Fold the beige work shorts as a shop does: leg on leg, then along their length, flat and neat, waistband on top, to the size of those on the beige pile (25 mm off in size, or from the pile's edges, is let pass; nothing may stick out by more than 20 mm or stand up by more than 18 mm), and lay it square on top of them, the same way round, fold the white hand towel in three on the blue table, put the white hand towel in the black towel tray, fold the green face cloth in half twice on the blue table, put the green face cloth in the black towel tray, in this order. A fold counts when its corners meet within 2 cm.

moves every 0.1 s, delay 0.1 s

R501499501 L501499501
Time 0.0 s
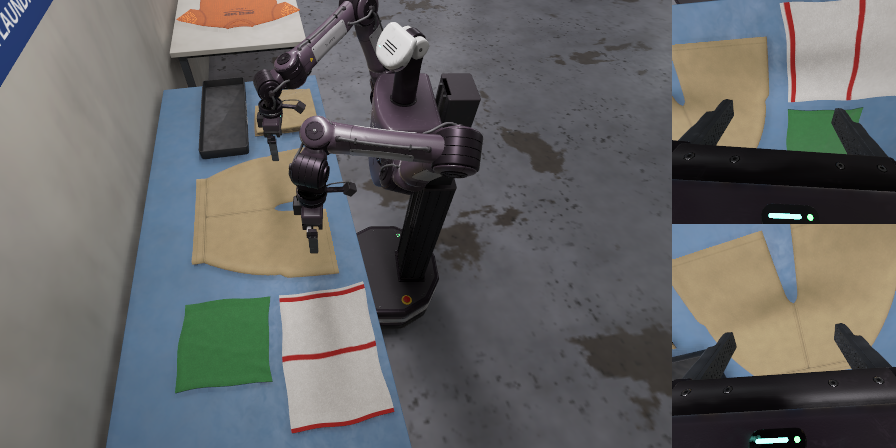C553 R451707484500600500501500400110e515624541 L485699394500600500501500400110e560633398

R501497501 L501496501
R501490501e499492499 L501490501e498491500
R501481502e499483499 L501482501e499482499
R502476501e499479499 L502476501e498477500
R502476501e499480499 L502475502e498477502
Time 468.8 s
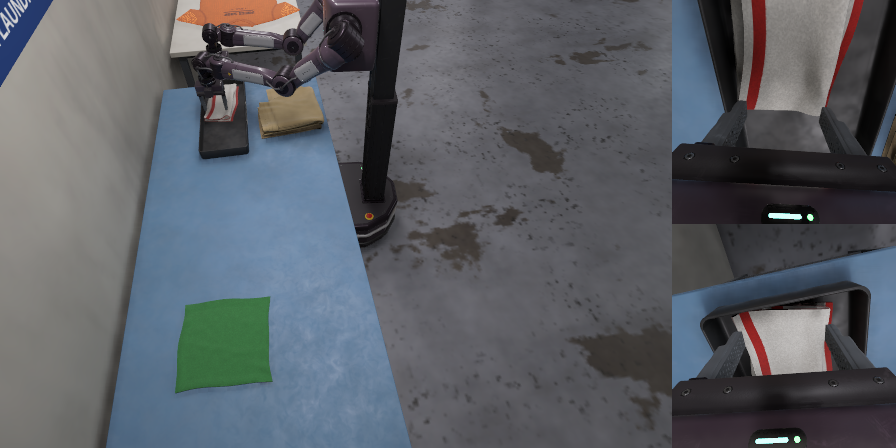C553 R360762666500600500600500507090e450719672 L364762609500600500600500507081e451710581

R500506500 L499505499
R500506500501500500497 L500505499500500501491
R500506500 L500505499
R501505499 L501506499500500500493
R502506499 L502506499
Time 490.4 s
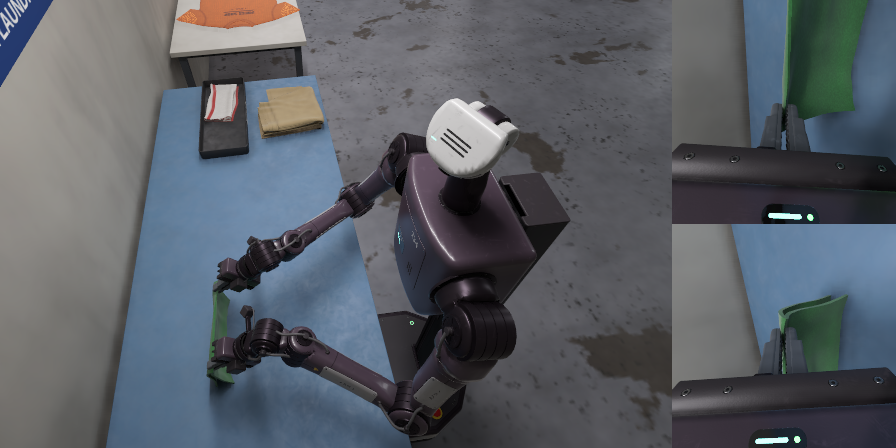C553 R412747378426567492567574508004e515728446 L419747325427567491567574508005e541733298

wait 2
R504500501500500500500 L503500500
R506501501 L505500500
R508501501500500499500 L507501501499500499500
R509501500 L508501501
R509501500500500499500 L508501500500500499500
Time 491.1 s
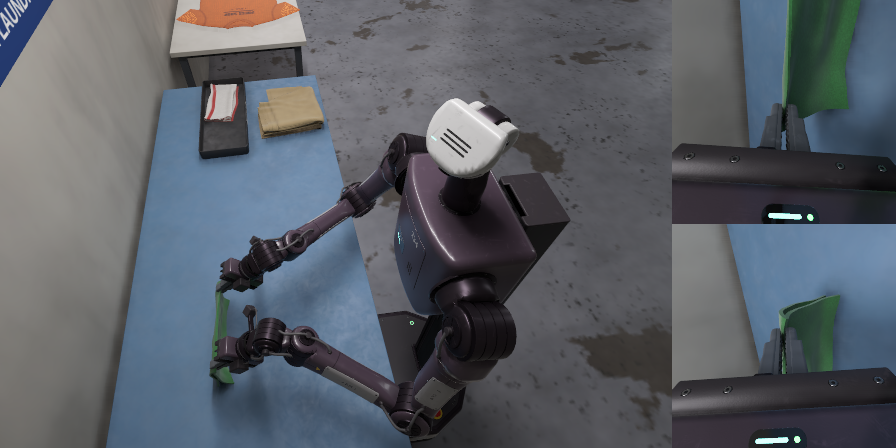C553 R415748379428568491568573508004e516729447 L421748325427568491568573508005e542733297

R510502501500500499500 L509501501
R511501501500500499500 L510501502
R512500501 L512501501
R513500502 L513500501500500500500
R513500502 L513500502
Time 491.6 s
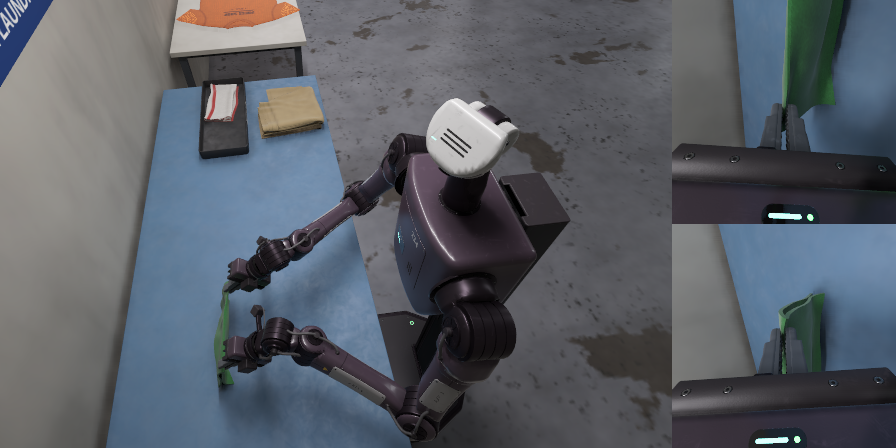C553 R420749379429570491569572508004e519729449 L427749326428569491568573508005e546734295

R514500502 L513500502
R514500502 L514500502
R513500502e506501504 L514500502
R513500502e506501504 L514501501
R514500501e503498507 L514500501
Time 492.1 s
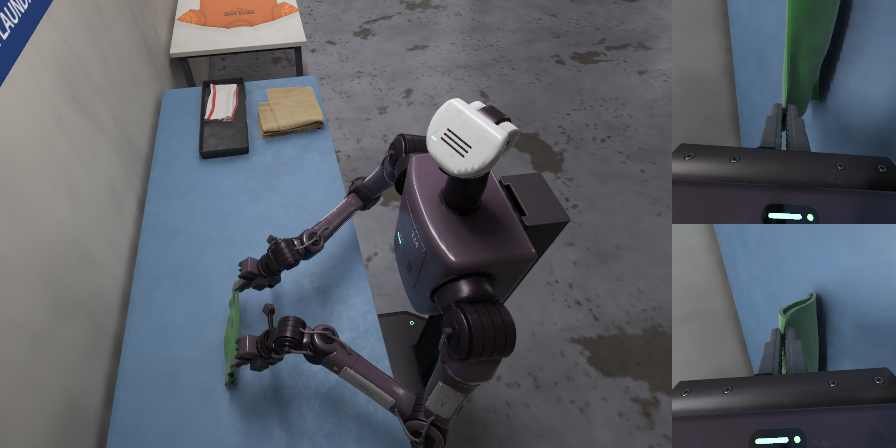C553 R427749380429570491569572508004e521728454 L434749327428569491568572508005e550733292

R513500501e501496509 L513500502
R512501502e500496509 L512501501
R511501502e499496509 L512502501
R510501501500500501500e499495509 L511502501
R510502501e499495508 L510503501
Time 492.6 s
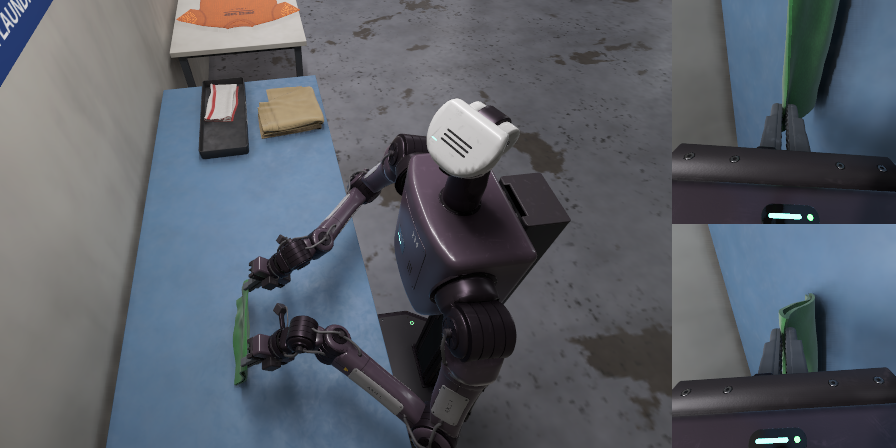C553 R434750381429569491569572508004e522726459 L440750327428569491568572508005e553732287

R509503501500500501500e498495508 L508503501500500501500
R508504501 L508503501
R507503501 L507502501
R506502501500500501500 L506502500499500501500e499496493
Le498497494
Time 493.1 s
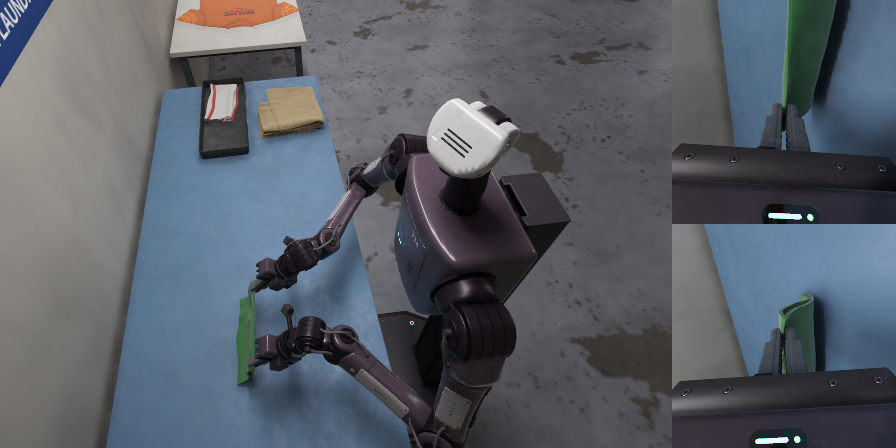C553 R438752381428569491568573508004e521723463 L444752328428568491568573508005e556731284

hold
R501499500
hold
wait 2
R503501500 L503501501
R505503500500500501500 L505503501500500501500
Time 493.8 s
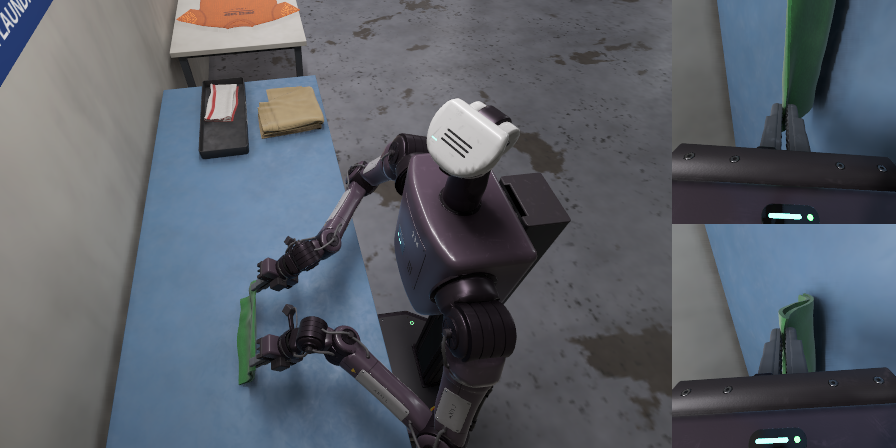C553 R438752381428568491568573508004e520723464 L445752328427568491568573508005e555730282

R507505500500500502500 L507505501500500502500
R507506501500500502500 L508506501
R508507501500500502500 L508506501500500502500
R509508501500500502500 L509507501500499502500
R509508501499500502500 L509508501500499502500
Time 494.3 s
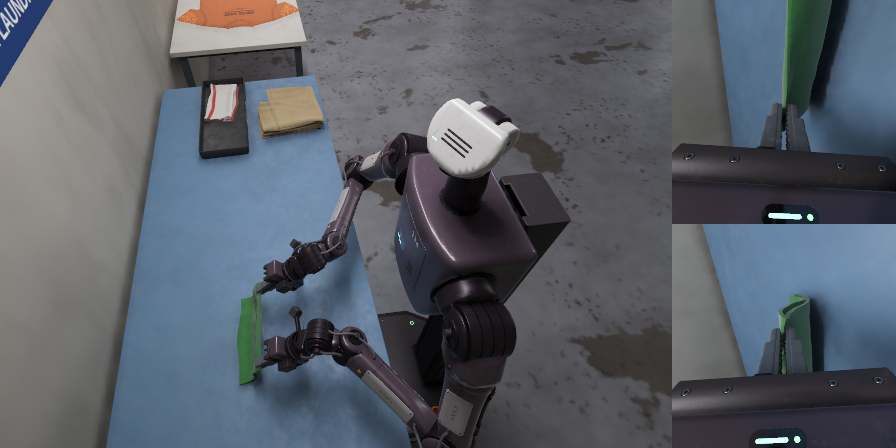C553 R442756382426566491566575508004e517719467 L448756328425566491565575508005e557729280

R510509501499500503500 L510509502500500502500
R511510502500500503500 L511510502500500502500e505497494
R510510502500500503500 L511510501500500503500
R511510501500500503500 L510510501500500503500
R511510501500501503500 L511511501499500503500
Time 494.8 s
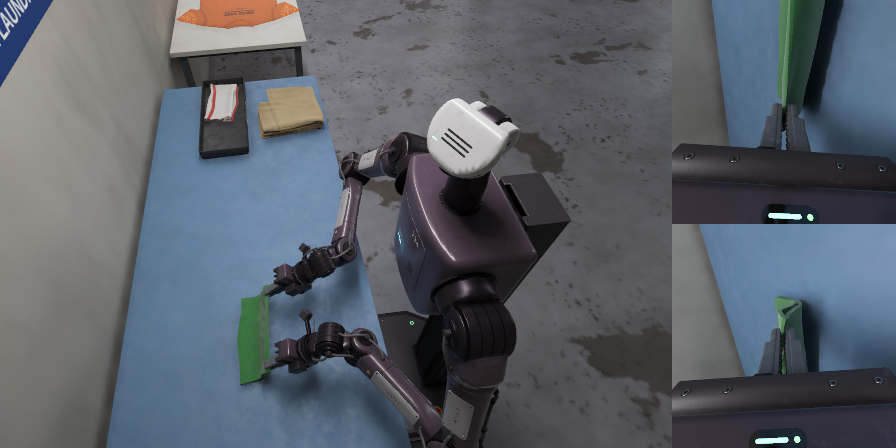C553 R447762382423563490562578508004e514717469 L453762329423563491562578508005e560727277

R510511501500501503500 L510511501499500503500
R510511501500500503500 L510511501500500503500
R510510501500500503500 L510510501500500503500
R510509501500500503500 L510509502
R510508501 L510508502499500502500
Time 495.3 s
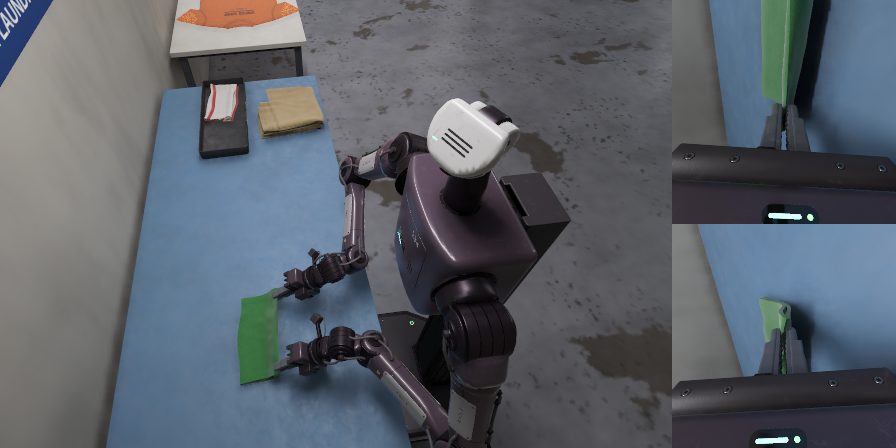C553 R452768383420559491558581507004e514718466 L459768330420559491558581508005e564727276

R510507501499500502500 L510507502
R509506501 L509506501
R509506501 L508505501
R508504501 L508504501
R506503501 L507503501
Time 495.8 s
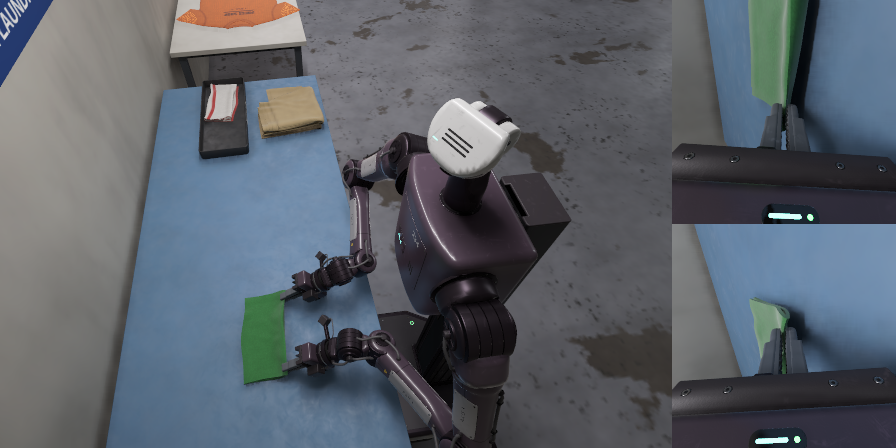C553 R457772383418557490557582507004e517720465 L463772330419558490557582507005e567727277

hold
R502500500
L501500500
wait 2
R501499500500500500500
hold
R500499500500500500510 L500499500500500501510
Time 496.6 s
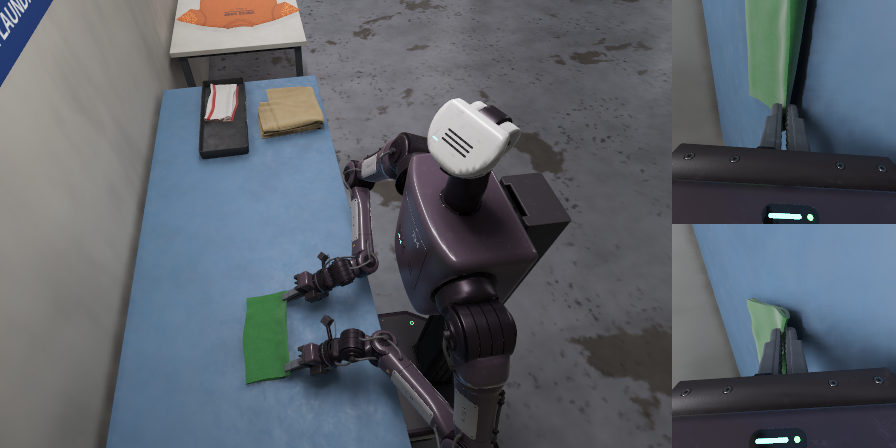C553 R458772384419557490557582507004e517720465 L464772330419558490557582507005e568727277

R499498500500500500504 L499498500500500501504
R498497500500500500510 L498497500500500500509e495500498
R498497500 L497496500
R498497500500500500507 L498497499500500500514
R499496500 L500497500
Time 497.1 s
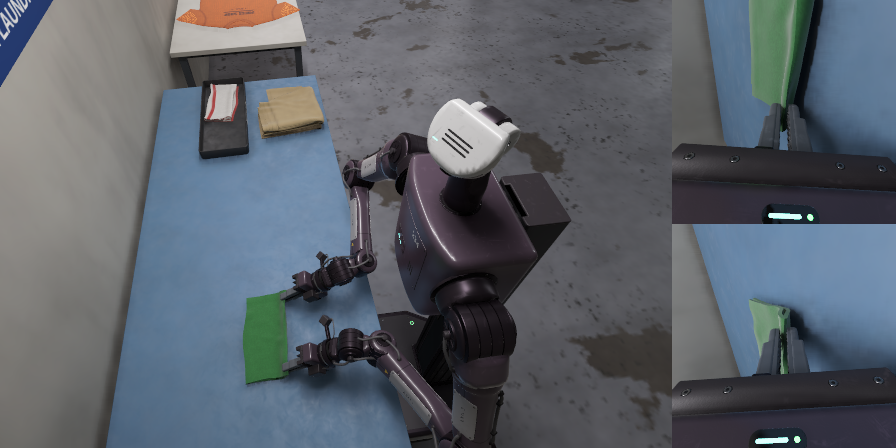C553 R457772383419558490557582507007e517720466 L463771330419558490557582507008e567727276

R501496500500500500518 L501497500500500501514
R503497500 L502497500
R504498501500500500504 L504497500500500500503
R507498501 L507498501
R509497501500500501503 L509498501500500500504
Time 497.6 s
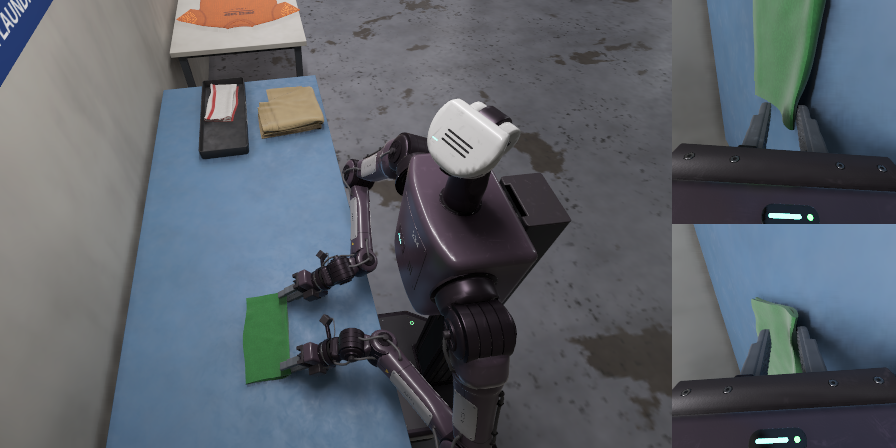C553 R457770384419558490558582507029e517720466 L464770330419557490557582507028e567727276

R510497501 L510497501
R510497501501500499500e499500499 L510497501
R510496501501500497500e498499500 L510496501500500497500
R509495501500500496503e499498501 L509495501500500495503
R508494501501500494500 L507493501501500495500
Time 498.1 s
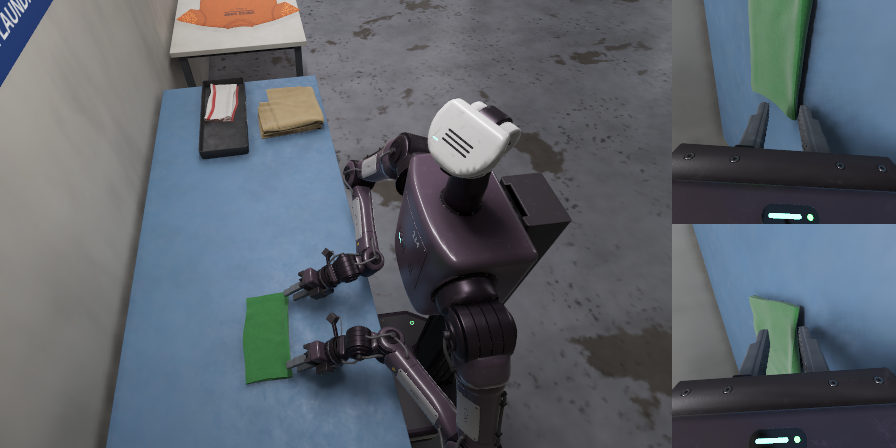C553 R462769384420560490559580507035e517720466 L469768331420559490559580507035e569726276

R505491501501500494500 L506491501501500494500
R502488500501500494500 L503489501501500493500
R500486500501500493504 L500486501501500493503
R498484500501501492500 L497484500501500493500
R496482499501500493500 L495482499500499493500
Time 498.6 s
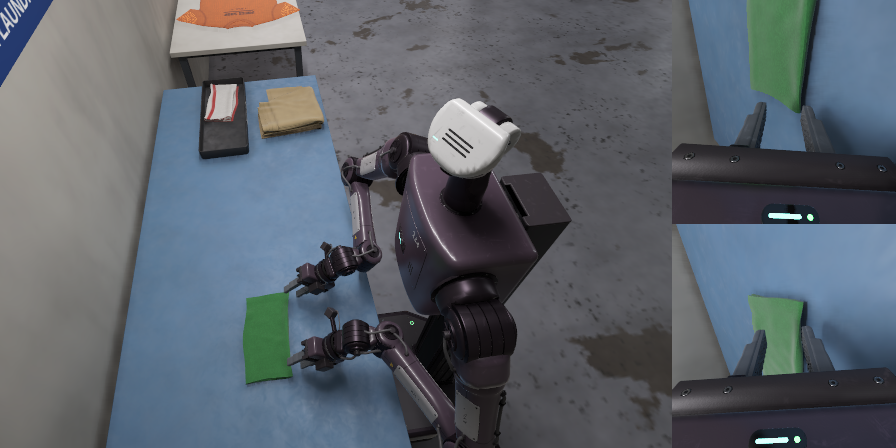C553 R464763384429570491569572509039e516719467 L470763331428569492569572509038e568727276

R494480498500500493500 L493480499500499493500e477504503
R493480499501500494500 L493480500501500493500e475500501
R496487500501500496500 L496487499e484500500
R499495499 L499496500500500499503
L502499500
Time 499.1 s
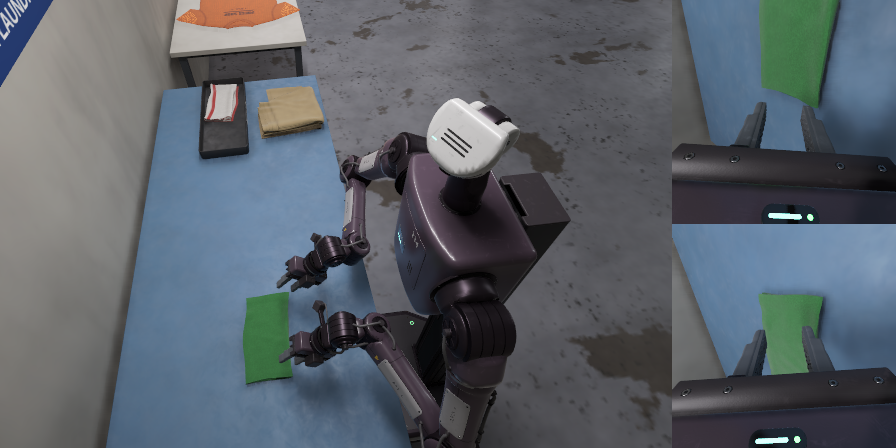C553 R460755384437577492577564510039e515718467 L467755331436576492576565510038e558727277

hold
hold
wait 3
R502499500
R502499501 L501499501
R501498506 L499499503501498499500
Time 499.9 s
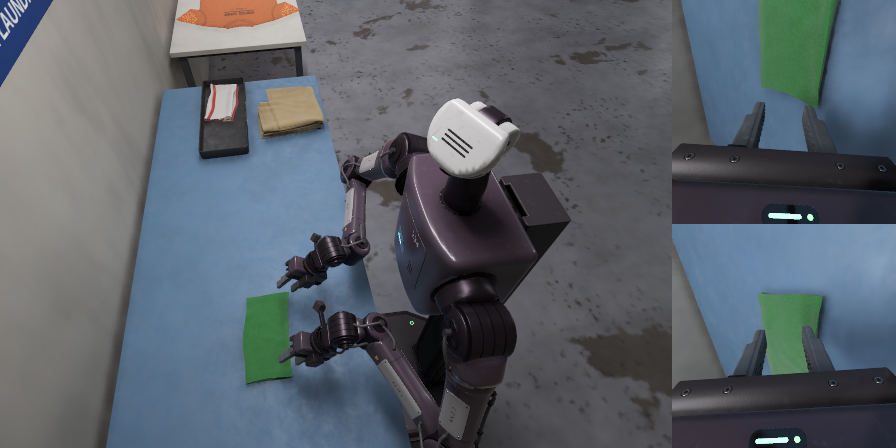C553 R460755384437577492576564510039e516719467 L467755330436576492576565510041e558727277

R500497511 L498499504502495498500e463488492
R500496516 L497500505502493497500e449478486
R499496518 L496500504502491496500e452477488
R499495520 L496500505502490496500e462481494
R500494521499500501500 L497499506502490496503e472487501
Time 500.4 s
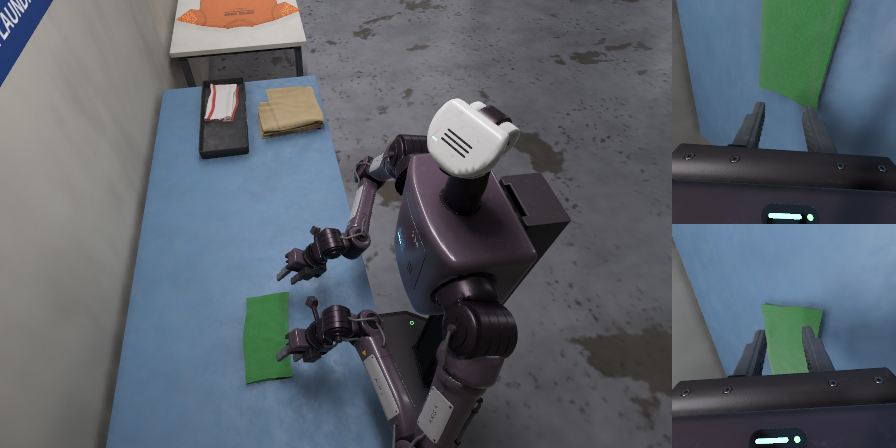C553 R460753389437577492577564510039e529723469 L466755332439579488577562518041e539720272

R499495523 L497499507503489496500
R499495525 L496499507503488495504
R498494525 L495500507503487494500
R497495526 L495500508503487495505
R497495526 L495500508503486495500e487503517
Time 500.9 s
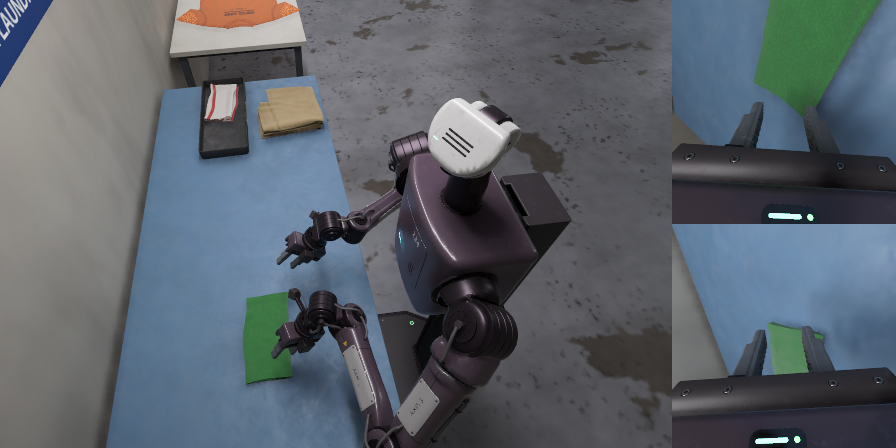C553 R459751402437577491576564509039e563729459 L463755335450584480576554537045e525714275

R499495525 L495500508504485494500e491507519
R499495524 L495500508504485494500e491506520
R499496522e510499440 L495500507503486494500e492505519
R500497513e501499477 L497500504502492497500
Re498502510
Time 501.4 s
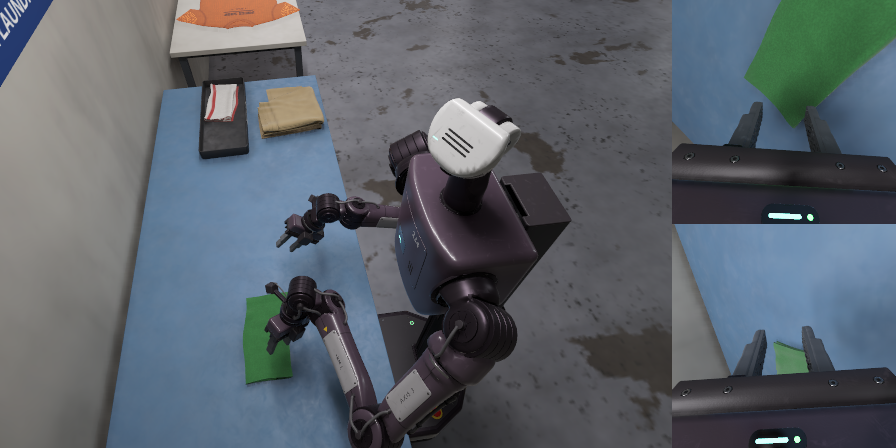C553 R458748416436577492576564509039e580730424 L459755340468591473566542562046e519716285

Re496503523 L502499501500500500500
Re495502524
Re493502524
Re492502524 L500499500500500500503
R500499504e493503504 L499500502501495499500
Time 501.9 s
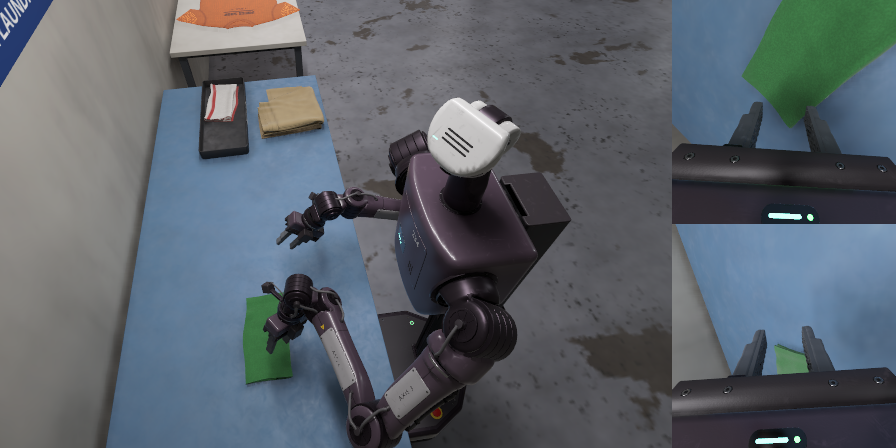C553 R458748418436577492576564509039e578730434 L459756340469591473565541564046e518717286

R500497511e493506470 L496500506503489496500e501509516
R501497510500499500500e493506467 L496500505503489496500e506514517
R501499504e493504494 Le505509509
Re493502517 L501499500500499500500
Re493501525
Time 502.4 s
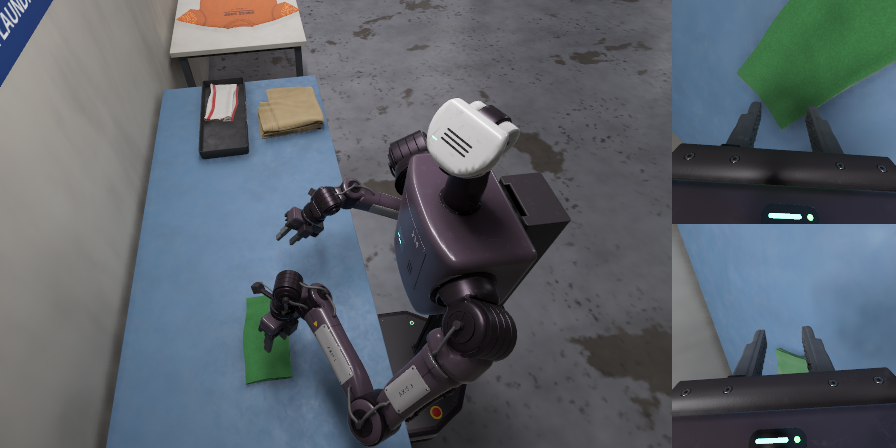C553 R457747421436576491576565510039e575732430 L457756342477593472558536573049e519720291

R501499501e492501521 L500499501501499500500
R500498505e490504503 L498499504503493499500e506509512
R500497509e488507484 L495501507505486497503e509515522
R500497510e487508476 L494503509506484497500e506512525
R500497510e485507476 L493504510507484498504e501507523
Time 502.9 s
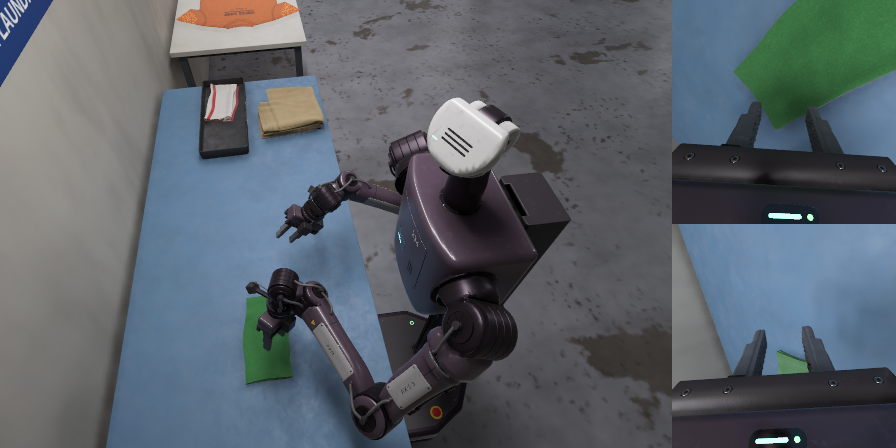C553 R457747424436576491576565510039e571733435 L456756344482595474551532580049e521723296

R501497510e483506480 L493505511507485499500
R501498509e483506486 L493506511507485499500
R501498508e484505496 L493506510507485499500
R501498507e487504505 L493507510507485498503
R501497507e490502511 L494508509507485498500
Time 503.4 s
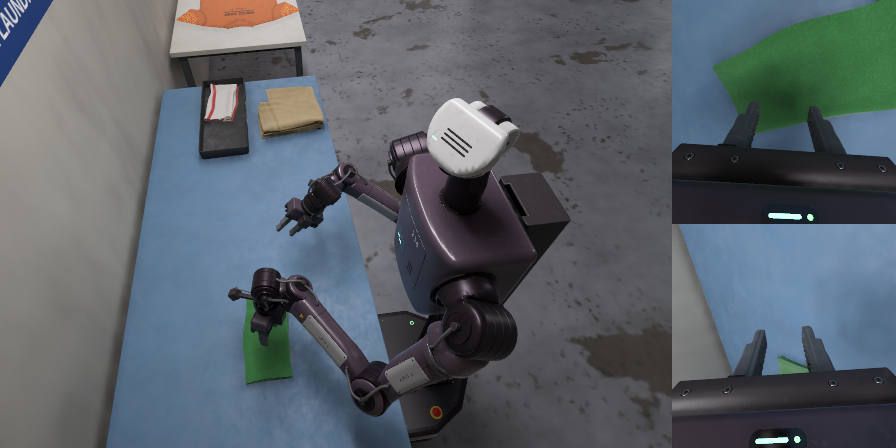C553 R457746429436576491576565510039e563736426 L451759350492598483525518595053e521725307

R501498506e493501513 L495509508507485499500
R501498504e495500515 L496508507507486499500
R501498502e497500515 L497508505506487499500
R501499501e499499514 L498508503506487499500
R501499501e500499512 L500508502505488499503
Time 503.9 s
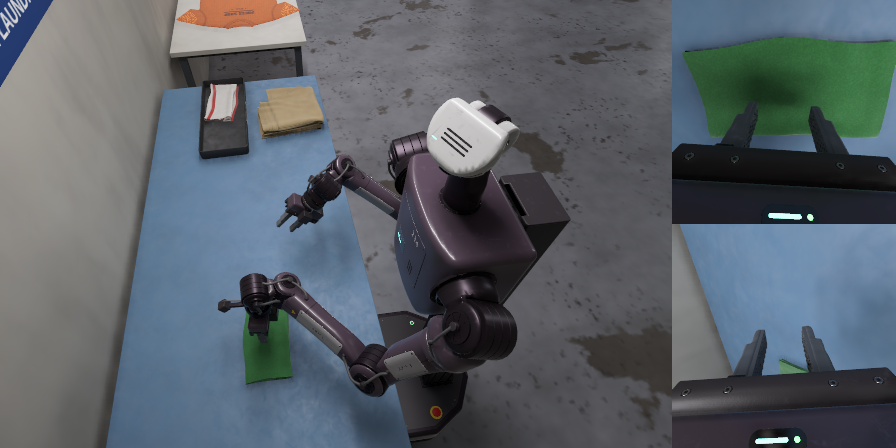C553 R457745432436576491576564510039e561736433 L448764355499600495498505600056e521726317

R501499500e500499507 L501507501503493500500
Re499500502 L501507500501497500500
L501508499
L501508499500500500503e499499505
L501507499e499499505
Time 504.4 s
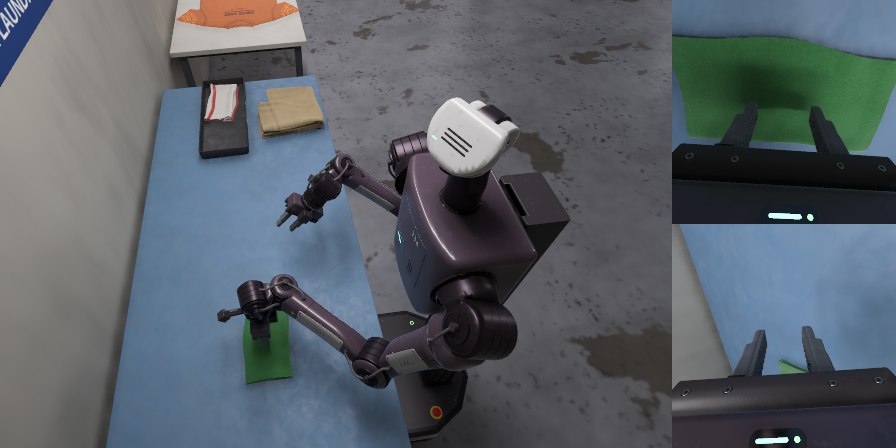C553 R457745433436576491576564510039e561736436 L448769355501600500486500599057e523727321

L501507500e501500505
L501506500e502501505
L501505499e502501505
Le501500503
hold
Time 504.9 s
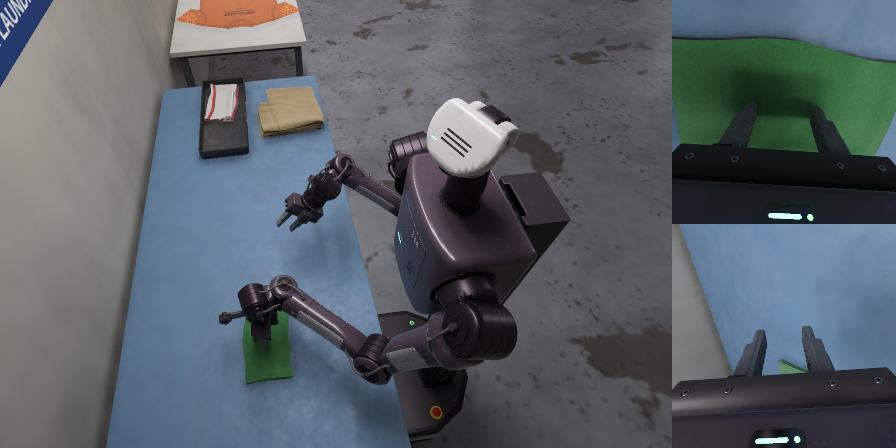C553 R457745433436577491576564510039e561736436 L448773356501600500486501599059e524727323

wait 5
R501499498
hold
hold
hold
L501500499
L501502499
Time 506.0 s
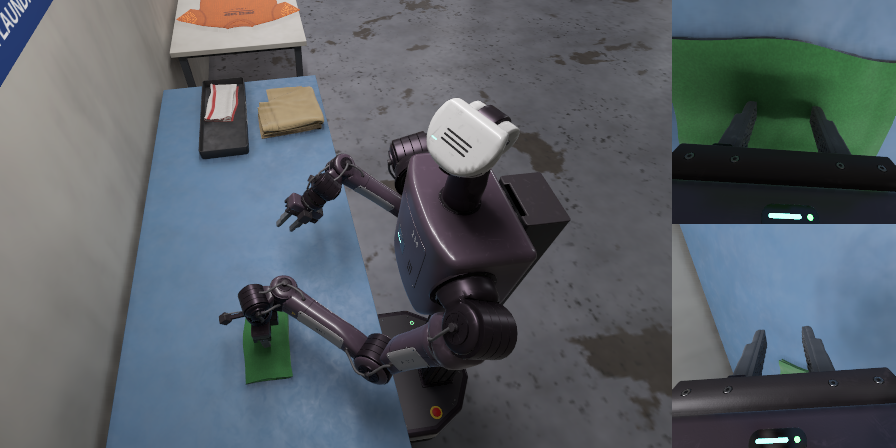C553 R457745432436576491576564510039e561736436 L448773355501600500486500599059e524727323

L501503499
L501503499
L501503499500500501497
L502504499500500501508
L501504499
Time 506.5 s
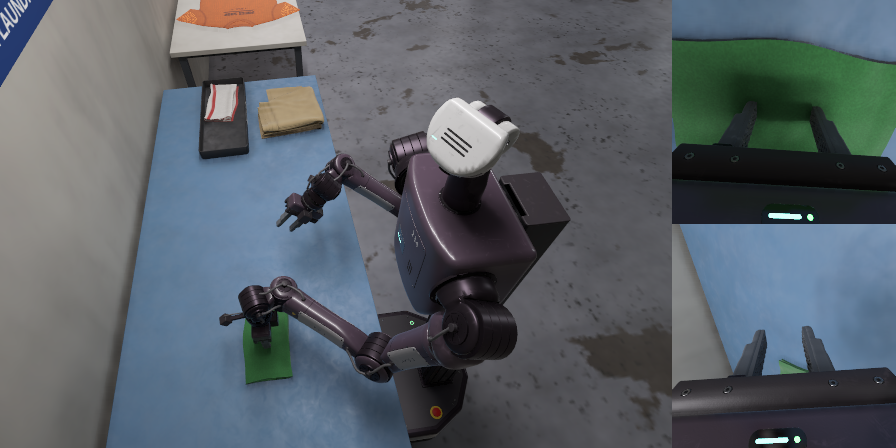C553 R457745432436576491576564510039e561736436 L447775355500600500486500599059e524728324

L501503499500500500490
hold
hold
hold
hold
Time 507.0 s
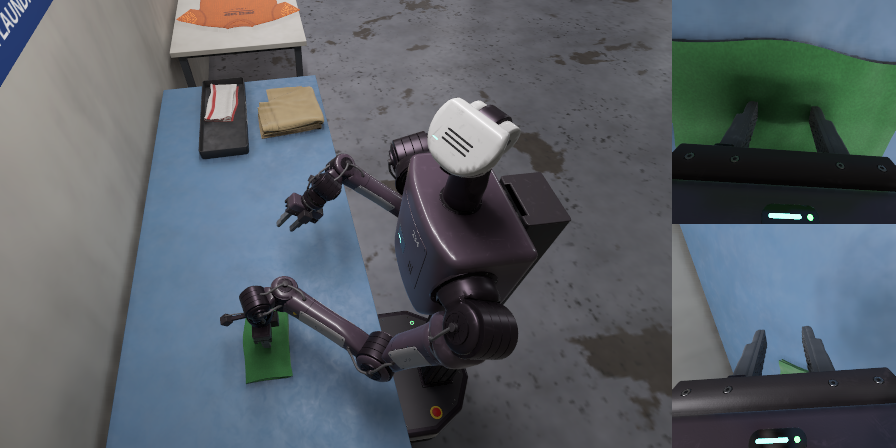C553 R457745432436576491576564510039e561736436 L447775355500600500486500599057e525728324

L502503499500500499509
hold
hold
hold
hold
hold
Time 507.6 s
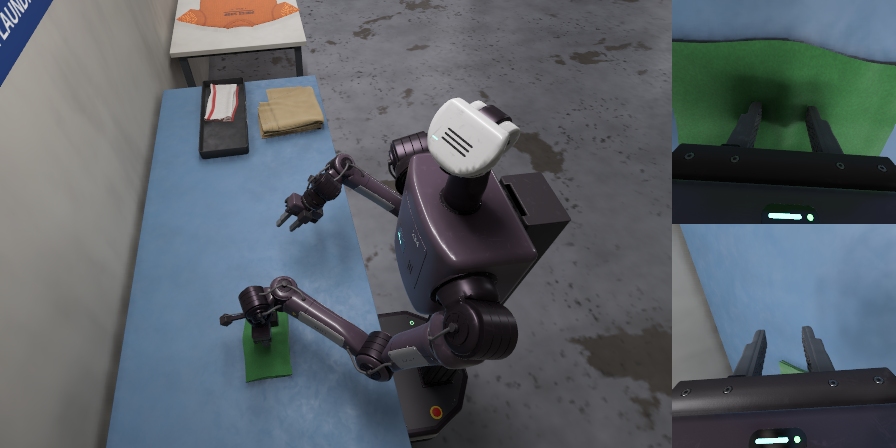C553 R457745432436576491576564510039e561736436 L447775355500600500486500599049e524727325

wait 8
L502502499500500500493
hold
hold
hold
hold
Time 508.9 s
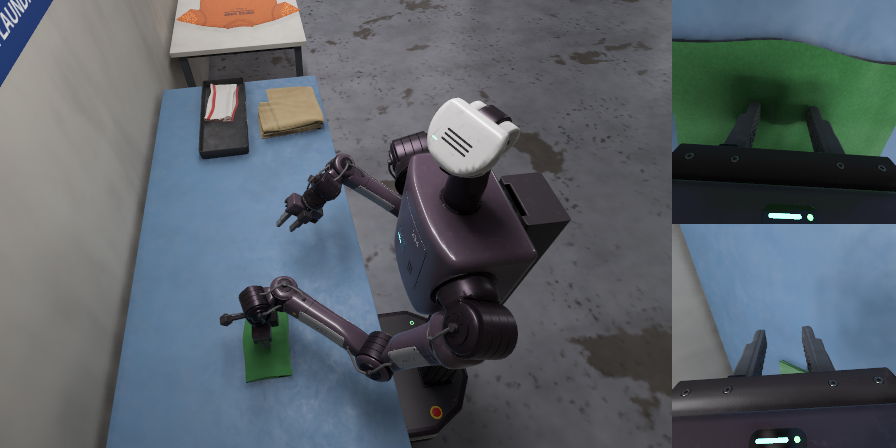C553 R457745432436576491576564510039e561736436 L447775355500600500486500599052e525728324

hold
L502503498500500500496
hold
hold
hold
L502503499500500499495
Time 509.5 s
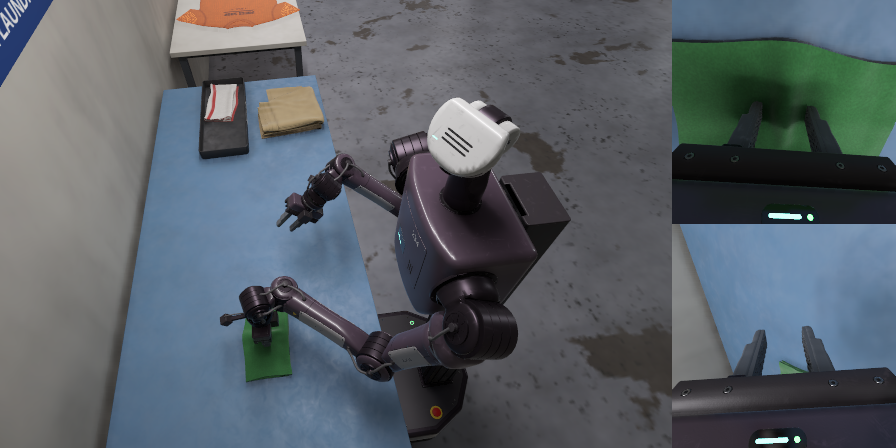C553 R457745432436576491576564510039e561736436 L447775355499600500486500599048e525728324

hold
hold
hold
L502502499500500500495
hold
hold
